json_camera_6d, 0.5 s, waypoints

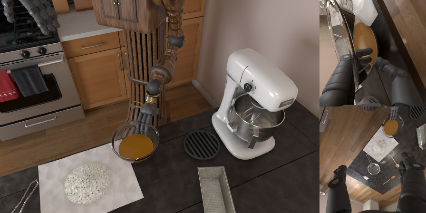R -373 -244 667, 0 72 70, 93 26 -27, 126, tips 0 -75 145, 23 74 147, 0 74 147, -23 74 147. L -83 126 1177, -24 97 -7, 21 12 97, 9, tips 0 16 146, 23 -11 147, 0 -10 147, -23 -11 147. Camera 961, 0 -72 -70
{"right": {"position": [-0.373, -0.244, 0.667], "rotation": [0.378, -0.648, 0.661, 0.926, 0.261, -0.274], "gripper": 0.126, "thumb": [0.000, -0.075, 0.145], "index": [0.023, 0.074, 0.147], "middle": [0.000, 0.074, 0.147], "ring": [-0.023, 0.074, 0.147]}, "left": {"position": [-0.083, 0.126, 1.177], "rotation": [-0.947, -0.220, 0.234, 0.211, 0.124, 0.970], "gripper": 0.009, "thumb": [0.000, 0.016, 0.146], "index": [0.023, -0.011, 0.147], "middle": [0.000, -0.010, 0.147], "ring": [-0.023, -0.011, 0.147]}}

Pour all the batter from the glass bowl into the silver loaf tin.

{"right": {"position": [-0.373, -0.244, 0.666], "rotation": [0.379, -0.648, 0.661, 0.926, 0.261, -0.274], "gripper": 0.126, "thumb": [0.000, -0.075, 0.145], "index": [0.023, 0.074, 0.147], "middle": [0.000, 0.074, 0.147], "ring": [-0.023, 0.074, 0.147]}, "left": {"position": [-0.083, 0.126, 1.176], "rotation": [-0.947, -0.221, 0.234, 0.210, 0.125, 0.970], "gripper": 0.000, "thumb": [0.000, -0.014, 0.128], "index": [0.023, 0.006, 0.139], "middle": [0.000, 0.006, 0.140], "ring": [-0.023, 0.006, 0.139]}}
